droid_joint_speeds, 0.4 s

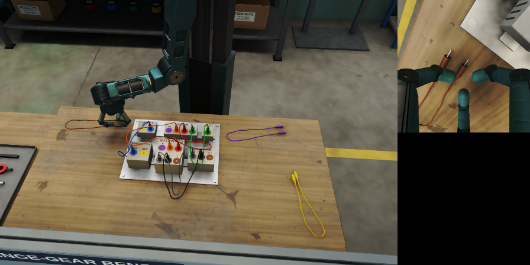R joints 41 2 92 -38 -108 -73, 254 -233 870, 1 0 -100, 90 43 0, 29, tips 0 -23 138, 20 11 137, -20 11 137. Torso joints 825. Base. Camera 901 438 1866, -58 -27 -77, -42 91 0

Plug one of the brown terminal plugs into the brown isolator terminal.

[0.00, 0.02, -0.20, 0.03, 0.15, 0.11, 0.80, 0.000, 0.001, -0.003, 0.000, 0.000, 0.000, 0.000, 0.000, 0.000, 0.000, 0.000, 0.000, 0.000]
